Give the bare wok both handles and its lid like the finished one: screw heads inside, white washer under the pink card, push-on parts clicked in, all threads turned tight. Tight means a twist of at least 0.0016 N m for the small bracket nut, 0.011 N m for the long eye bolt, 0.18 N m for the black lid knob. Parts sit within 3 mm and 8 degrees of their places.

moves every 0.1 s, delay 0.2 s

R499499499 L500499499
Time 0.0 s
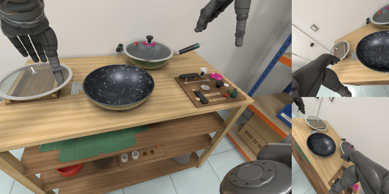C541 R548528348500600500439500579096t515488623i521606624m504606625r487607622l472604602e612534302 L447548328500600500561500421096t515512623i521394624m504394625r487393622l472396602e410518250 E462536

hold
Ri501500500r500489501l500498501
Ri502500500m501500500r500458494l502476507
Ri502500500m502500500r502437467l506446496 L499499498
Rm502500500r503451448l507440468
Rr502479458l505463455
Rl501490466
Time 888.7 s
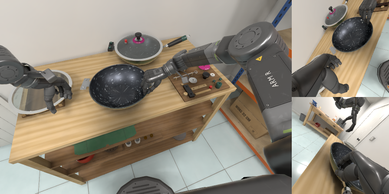C552 R502634364467594492409466478000t519539624i525557626m505545622r490543556l478542551e569549324 L424605325496596474483474405066t515494624i521412626m504413625r488412622l473413610e371563255 E490552

Rt499498500i500502500m500503501
Rt498496500i500504500m500506501r500500501
Rt496490499i500509499m500515502r500497503l500500503
Rt496490499i499509498m501516502r500498506l501498505
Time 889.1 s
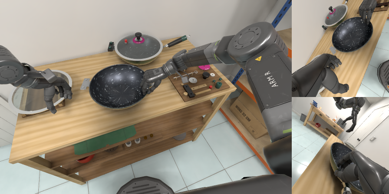C552 R502634363467594492409466477002t520536625i525559627m505547622r490543556l478542551e569549324 L424605325496597474483474405066t515494624i521412626m504413625r488412622l473413610e371563255 E490552

Rt497493500i499505499m501513502r500499504l501498506
Rt499498500r500500506
Rt499500500i500499500
Ri500499500m500501500l500500502
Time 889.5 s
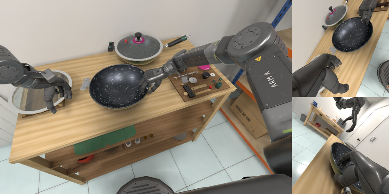C552 R502634364467594492409466477025t516526624i524568625m506564625r490540561l479540556e568549324 L424605325496596474483474405066t515494624i521412626m504413625r488412622l473413610e371563255 E490552

Rr500500502
Rm500501500
Rl500499501
hold
R501498499
R504490500
R508479501e513490497
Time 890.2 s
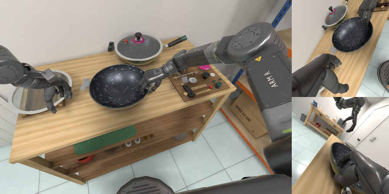C552 R502634364467594492409466477026t515526624i524567625m506567625r490540566l478539560e568549324 L424605325496597474483474405066t515494624i521412626m504413625r488412622l473413610e371563255 E490552

R510471502e518487496
R511471501e516488497
R508480500e512493497
R503491500e503497499
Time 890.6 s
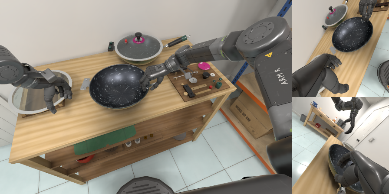C552 R505627364467594492409466477026t515526624i524567625m506567625r490540566l478539560e573545323 L424605325496597474483474405066t515494624i521412626m504413625r488412622l473413610e371563255 E490552

Re498501501
hold
hold
hold
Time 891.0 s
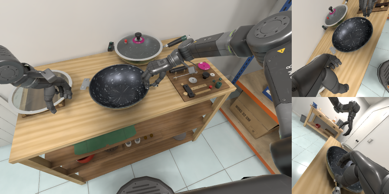C552 R506622365467594492409466477026t515526624i524567625m506567625r490540566l478539560e576543323 L423605326496597474483474405066t515494624i521412626m504413625r488412622l473413610e370563256 E490552

hold
hold
R505488500501501501500e510497497
R510479501502502502500e519493494
R515481503506507506500e536501488
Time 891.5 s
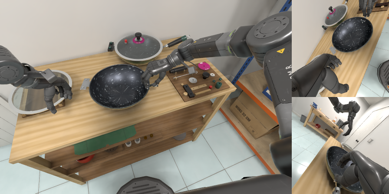C552 R506622365467594492409466477026t515526624i524567625m506567625r490540566l478539560e576543323 L424605325496597474483474405066t515494624i521412626m504413625r488412622l473413610e371563255 E490552

R517489504511512511500e550514481
R519496504513515514500e552524475
R519496504513515514500
R518497504513517513500
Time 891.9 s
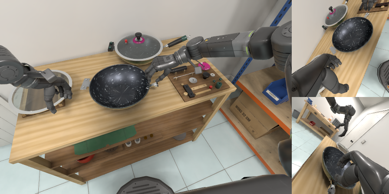C552 R511616366459591503410460483026t515526624i524567625m506567625r490540566l478539560e591544318 L424605325496597474483474405066t515494624i521412626m504413625r488412622l473413610e371563255 E490552

R516496505512519511500
R516497505511520509500
R516498505510520508500
R516498505509521506500
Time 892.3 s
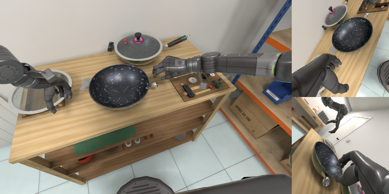C552 R518614370447578535417445498026t515526624i524567625m506567625r490540566l478539560e610556303 L423605326496597474483474405066t515494624i521412626m504413625r488412622l473413610e370563256 E490552

R516498505507521504500
R514498505505519502500
R512498506503517500500
R511498506502516500500
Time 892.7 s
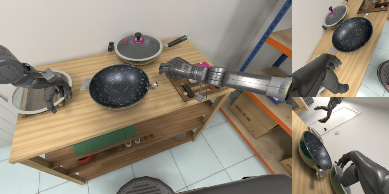C552 R524613373454570555422439513026t515526624i524567625m506567625r490540566l478539560e617567294 L424605326496597474483474405066t515494624i521412626m504413625r488412622l473413610e370563256 E490552

R513498507500518499500 L500499499
R517499509498522497500
R521498512494523495500
R523498513491523495500e486521497
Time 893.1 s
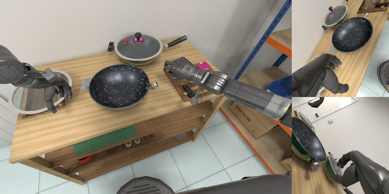C552 R530613377470569566427439531026t515526624i524567625m506567625r490540566l478539560e617584284 L424605326496596474483474405066t515494624i521412626m504413625r488412622l473413610e370563256 E490552

R523498515487520494500e491503511
R522500516483516493500e493491520
R523501517480510493500
R525502517478506494500
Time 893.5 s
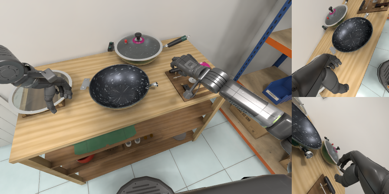C552 R540614382496579562437450559026t515526624i524567625m506567625r490540566l478539560e612594282 L424605326496597474483474405066t515494624i521412626m504413625r488412622l473413610e370563256 E490552

R527504516477501496500
R526504515476496499500
R525504515478492501500
R523504514480488503500
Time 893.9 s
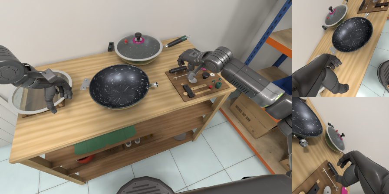C552 R551616388509594534440477577026t515526624i524567625m506567625r490540566l478539560e610585292 L424605326496596474483474405066t515494624i521412626m504413625r488412622l473413610e371563256 E490552

R520504512483488504500
R515503509488490504500
R508502504493494503500
R503500500498497501500
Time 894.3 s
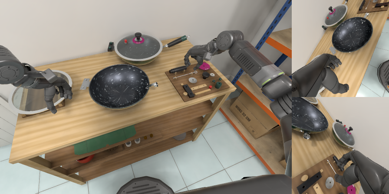C552 R561619393503600506430497571026t515526624i524567625m506567625r490540566l478539560e604579302 L424605326496597474483474405066t515494624i521412626m504413625r488412622l473413610e370563256 E490552

R501499499
hold
hold
R501499498 B500500501
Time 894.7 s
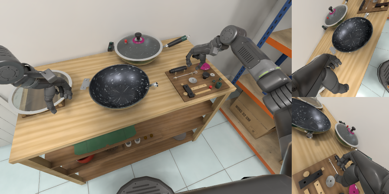C552 R563620394500600500426500567026t515526624i524567625m506567625r490540566l478539560e601577305 L424605325496597474483474405066t515494624i521412626m504413625r488412622l473413610e370563255 E490552

R504499497500501500500 B501501503
R509499495500502500500 B501501506
R513499493500502500500 B502502509
R517498491500502500500 B503502511
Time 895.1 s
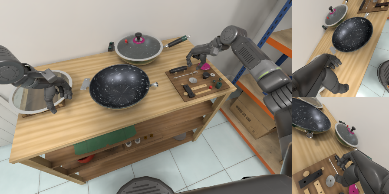C552 R563620394500600500426500567026t515526624i524567625m506567625r490540566l478539560e601578305 L423605325496596474483474405066t515494624i521412626m504413625r488412622l473413610e370563255 E490552

R519498489500503500500 B504503513
R522499488500504500500 B503504516
R525499487500504500500 B504504518
R526498484500504500500 B504504519
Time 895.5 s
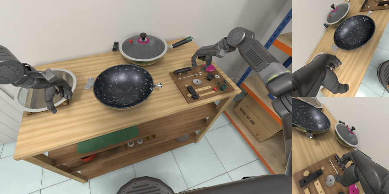C552 R568624393500600500428500570026t515526624i524567625m506567625r490540566l478539560e604581303 L422609327496597474483474405066t515494624i521412626m504413625r488412622l473413610e369567257 E490552

R529498483500504500500 B505504521
R530499482500504500500 B505505522
R531499481500505500500 B505505523
R531499480500505500500 B505505523
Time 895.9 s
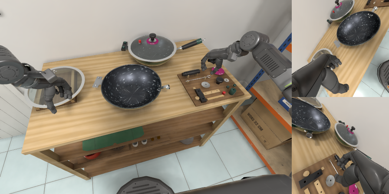C552 R576624390500600500432500573026t515526624i524567625m506567625r490540566l478539560e609581298 L418609329496597474484474405066t515494624i521412626m504413625r488412622l473413610e365568259 E490552

R529498479500504500500 B506505523
R529498479500504500500 B506505523
R529499479499505500500 B505505522
R527499480500505500500 B504505521
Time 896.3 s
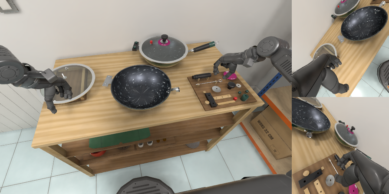C552 R591621378500600501436499577026t515526624i524567625m506567625r490540566l478539560e620574285 L421606324496597474485474405066t515494624i521412626m504413625r488412622l473413610e369565253 E490552

R525499480500504500500 B504505520
R522498481500504500500 B504504519
R520499483500503500500 B504503517
R517499485500503500500 B504503514
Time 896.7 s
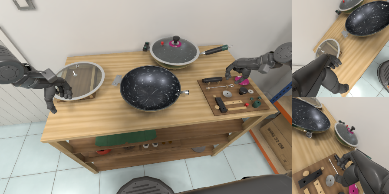C552 R604620373500600500443500582026t515526624i524567625m506567625r490540566l478539560e627568277 L422605328496596474483474405066t515494624i521412626m504413625r488412622l473413610e369564258 E490552

R514499488 B503503512
R511499490500502500500 B502502509
R507499492 B502501507
R505498494500501500500 B501501504
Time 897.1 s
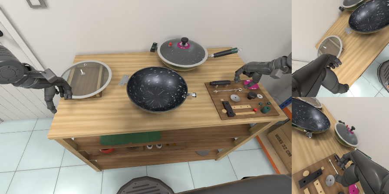C552 R612622367500600500446500584026t515526624i524567625m506567625r490540566l478539560e631562271 L422607329496597474483474405066t515494624i521412626m504413625r488412622l473413610e369565258 E490552

hold
hold
R499499499
hold
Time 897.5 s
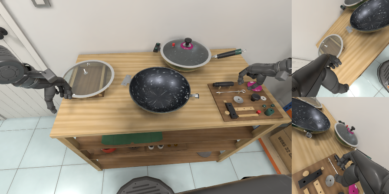C552 R615622364500600500448500585026t515526624i524567625m506567625r490540566l478539560e632559269 L422607329496597474483474405066t515494624i521412626m504413625r488412622l473413610e369565259 E490552

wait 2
Rt500495501i500507502m500495497
Rt499483503i497520503m499483485
Rt500471501i497530500m499476465
Rt500469497i493529496m500482461
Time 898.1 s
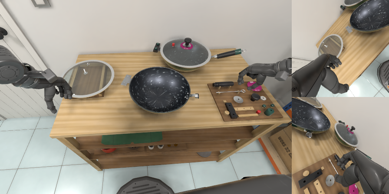C552 R615622364500600500448500585028t515525624i524569626m506566624r490540566l478539560e632559269 L422607329496597474483474405066t515494624i521412626m504413625r488412622l473413610e369565259 E490552

Rt501478496i494518496m501494471
Rm501499487
Rm500500495
Rt500499500m500501496
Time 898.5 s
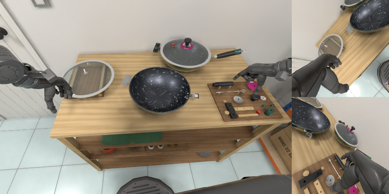C552 R615622364500600500448500585067t515492624i517604624m506542582r490540566l478539560e632559269 L422607329496597474483474405066t515494624i521412626m504413625r488412622l473413610e369565259 E490552

R500498499500501500500t500508501i500497501
R504498499500505500500t500514502i500491502
R508499498500510500500t500513501i499489501
R513499498500517500500t500510500i499488499
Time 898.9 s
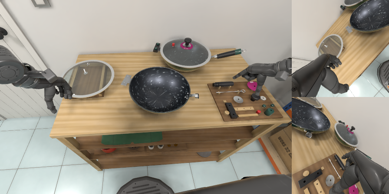C552 R615622364500600500449500586068t515491624i516604624m506543575r490540566l478539560e632558269 L422607329496597474483474405066t515494624i521412626m504413625r488412622l473413610e369565259 E490552

R517498498500521500500t500505500i500489492
R518498498500523500500i501487485
R519498497500523499500t500500497i501489485
R519498497500523499500t500504493i501491491
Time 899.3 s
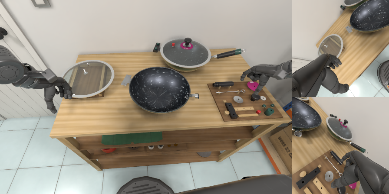C552 R621622364499600500472500596045t515505625i515586620m506543574r490540566l478539560e633552266 L422607329496597474483474405066t515494624i521412626m504413625r488412622l473413610e369565259 E490552

R519498498500524500500t500510485i500497497
R518499498500524500500t500510484i500497499
R519498498500523500500t500510489
R519498497500523500500t500505503i501492498m500500499r500500499l501500499
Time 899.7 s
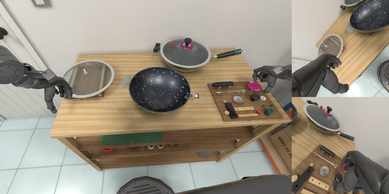C552 R629622363500600500501500600034t516510618i516575608m506543574r490540566l478539560e634548265 L422607329496597474483474405066t515494624i521412626m504413625r488412622l473413610e369565259 E490552

R519498497500524500500t500499501i500499500m501500500r499500500l501500500
R518499498500524500500t500503497i500498499m500500499
R517499498500522500500t501512492i501492497m500500498r500501498l500501498
R514499498500518499500t500497498i500503501m499500500r501500500l500501500
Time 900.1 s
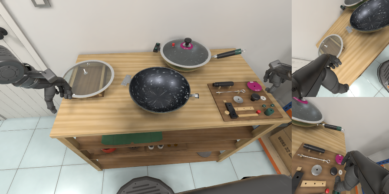C552 R637621362500600500534500594024t516518611i517570607m506543574r490540566l479539559e634547264 L422607329496597474483474405066t515494624i521412626m504413625r488412622l473413610e369565259 E490552

R510498499500513499500t500498500i499505501m500500501r500500501l500500501
R504498499500507500500t500495501i499507502
hold
hold
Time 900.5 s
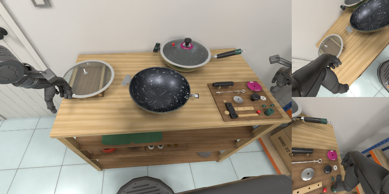C552 R643621361500600500558500582023t516520606i517572607m506543574r490540566l479540559e633550265 L422607329496597474483474405066t515494624i521412626m504413625r488412622l473413610e369565259 E490552

hold
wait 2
R497498500
hold
hold
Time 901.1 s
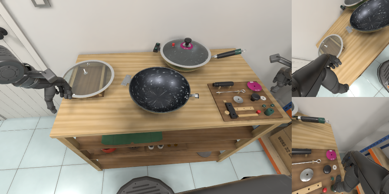C552 R644621361500600500559500580025t516520606i516574608m506543574r490540566l479539560e634550265 L422607329496597474483474405066t515494624i521412626m504413625r488412622l473413610e369565259 E490552

R499499499
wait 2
R499498499
Re500501499 Le500502501
L499499499
Re500504499 L499499499e500506501
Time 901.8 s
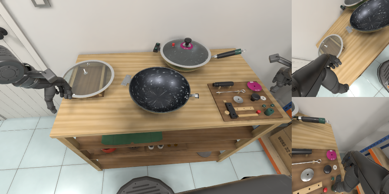C552 R643621361500600500559500580025t516520606i516574608m506543574r490540566l479539560e634550265 L422607329496597474483474405066t515494624i521412626m504413625r488412622l473413610e369566259 E490552

R499496500e500504499 Le500507502
Re500506498 Le500510503
Re500505498 Le500510503
Re500506498 L499498499e500510504
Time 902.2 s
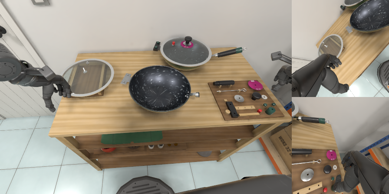C553 R646616355500600500560500580025t516520606i516574608m506543574r490540566l479539560e635547259 L425602324495596474482474405066t515494624i521412626m504413625r488412622l473413610e371563256 E490552

Re500507498 Le500511505
Re499508498 Le500513505
Re499507498 L499498500e500514506
Re499507498 Le500514507
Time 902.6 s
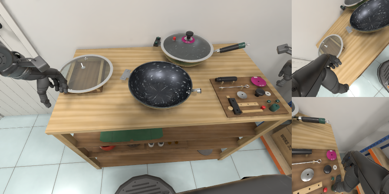C554 R644616355500600500559500581025t516520606i516574608m506543574r490540566l479539560e635549258 L424601321496597474484474405066t515494624i521412626m504413625r488412622l473413610e370567253 E490552

Re498508498 Le500514507
Re498508498 Le500515508
Re498508498 Le500515508
Re498508498 Le500515508
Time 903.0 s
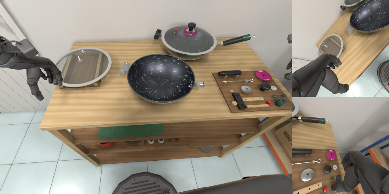C553 R643603357500600500559500581025t516520606i516574608m506543574r490540566l479539560e633539259 L422588324496597474483474405066t515494624i521412626m504413625r488412622l473413610e368560259 E490552

Re497507498 Le500514508
Re497508498 Le500514509
Re497508498 Le500514510
Re496509498 Le501514510
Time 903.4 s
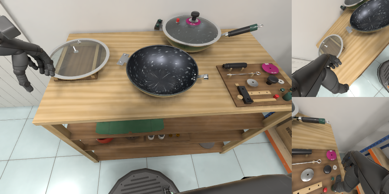C555 R645594354500600500559500581025t516520606i516574608m506543574r490540566l479539560e634534255 L424580320496597474484474405066t515494624i521412626m504413625r488412622l473413610e371558257 E490552

Re496509499 L499500500e501514510
Re496509499 Le501514510
R499499499e496509499 Le501513510
Re496507499 Le501510508
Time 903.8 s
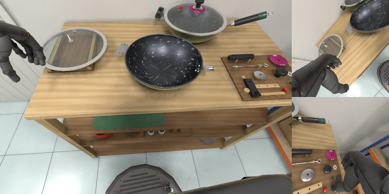C557 R649582350500600500559500581025t516520606i516574608m506543574r490540566l479539560e637526252 L429568318496597474483474405066t515494624i521412626m504413625r488412622l473413610e375552260 E490552

Re497506500 L499500499e500508507
R499499500 Le500505504
hold
Re499502500 L499500500e500503502
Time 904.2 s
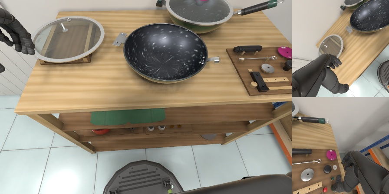C558 R643577344500600500559500581025t516520606i516574608m506543574r490540566l479539560e629523245 L423562311496597474483474405066t515494624i521412626m504413625r488412622l473413610e370550256 E490552

hold
hold
hold
hold
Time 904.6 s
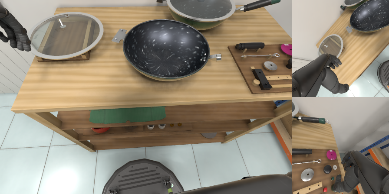C559 R644572342500600500560500580025t516520606i516574608m506543574r490540566l479539560e629519243 L424557311495597474482474405066t515494624i521412626m504413625r488412622l473413610e370546258 E490552

R504506502500501500500
R510513505500502500500
R517521508500503500500
R522526511500503499500
